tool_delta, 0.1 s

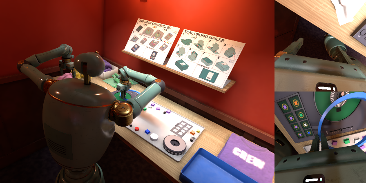R -31 714 1161, 1 100 -2, 70 1 71, 7. L -480 627 1256, -1 100 0, 91 1 -42, 110. Base. Camera 826, 5 49 87, 99 -11 0

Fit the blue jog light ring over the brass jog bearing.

R552499496499501500493 L500500500500500500500 B500500500
